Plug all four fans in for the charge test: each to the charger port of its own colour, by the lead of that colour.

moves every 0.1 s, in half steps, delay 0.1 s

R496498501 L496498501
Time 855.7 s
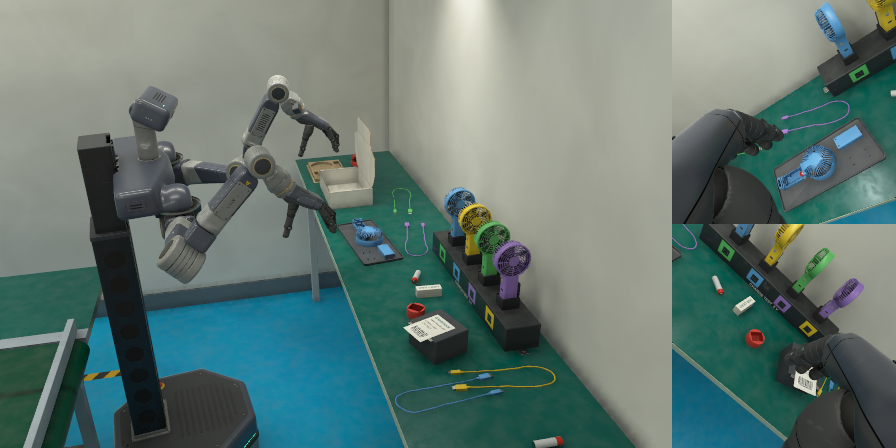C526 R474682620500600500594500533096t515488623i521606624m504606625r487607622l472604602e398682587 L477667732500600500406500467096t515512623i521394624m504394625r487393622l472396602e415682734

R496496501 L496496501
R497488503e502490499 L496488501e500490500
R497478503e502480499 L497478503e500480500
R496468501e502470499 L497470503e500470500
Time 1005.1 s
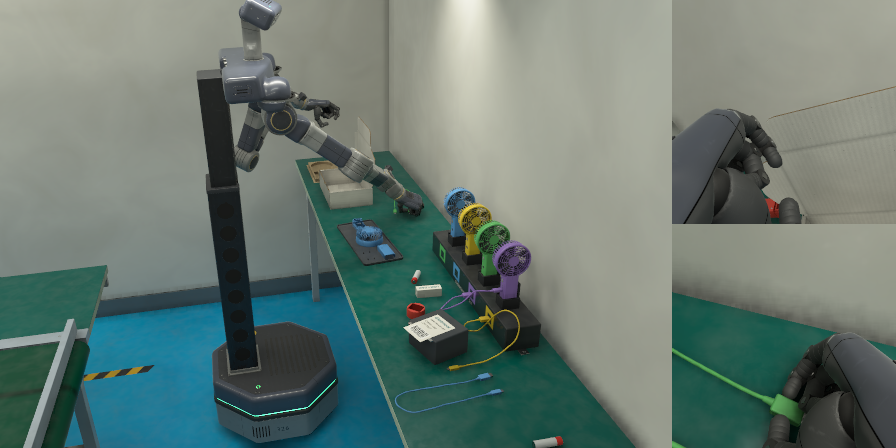C526 R561767828499591541600500504006t518530606i518560607m507543574r490540566l478539559e507684743 L485690886547588493423537449017t517475606i517430608m506456574r490460566l478461559e399708840

Rt500505498i501496498m500500499r500501498l501500499
Rt501510496i502491495m500500497r500500497l501500497
Rt500513494i502488493
R496496499500498500500t500512495i502488494m500500497r500500497
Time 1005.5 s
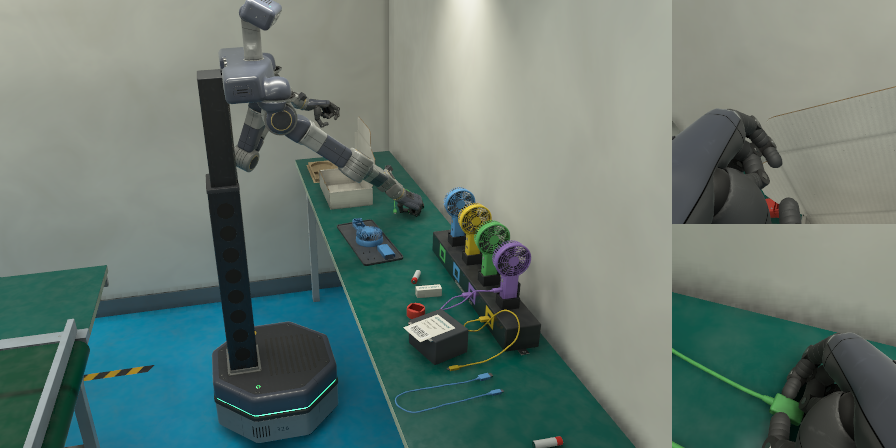C526 R561767828499591541600500504005t519532606i519560607m507543572r490540564l479539557e507684743 L485690886547588493423537449017t517475606i517430608m506456574r490460566l478461559e399708840

R495486497t500513494i502487494m500500497r500500497l500500498
R498472494t500511495i502488494m500500497r500500497l500500498
R499462490t500506497i502491496m500500497r500500497l500501498e514484477
R499462484t500505498i501493497m500500497r500500497l501501498e513482473
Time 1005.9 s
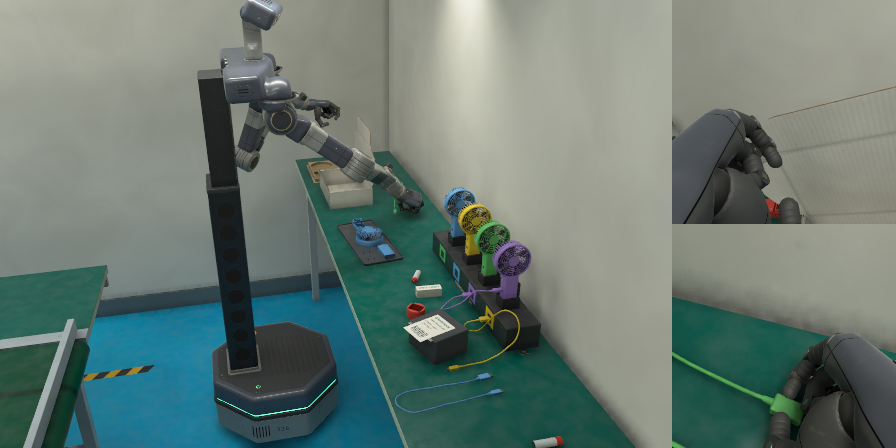C526 R561764828498591541600500504004t518532606i518560608m507543568r491540561l479539555e507683741 L486690886547588493422537449017t517475606i517430608m506456574r490460566l478461559e399708840

R499468482m500500497l500501498e509488474
R499482488i501493496m500500497r500501498l500501498
Rt500505497m500501498l500501498
hold
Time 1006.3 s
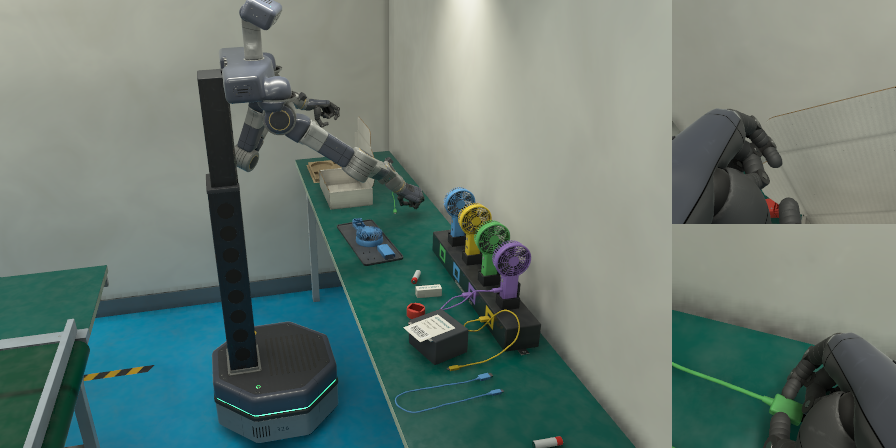C526 R561758825498591541600500504004t518532607i518560608m507543564r491540558l479541552e509681736 L485690886547588493423537449017t517475606i517430608m506456574r490460566l478461559e399708840

Rm500501499r499501499l500501499
R496498495
R498492478
R499486454500496500500r500501499
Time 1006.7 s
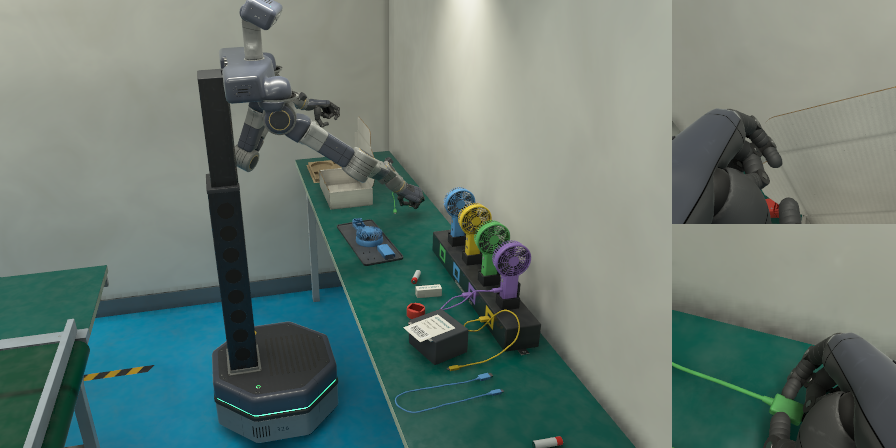C526 R561758824498591541600500504005t518532606i518560608m507545563r490541557l478542551e509681735 L485690886547588493423537449017t517475606i517430608m506456574r490460566l478461559e399708840

R501482429500492500500e502488427
R498480413500492500500e498480413
R494484404500490500500r500501499e491480409
R486492406500490500500t500507496i502491495e485476411
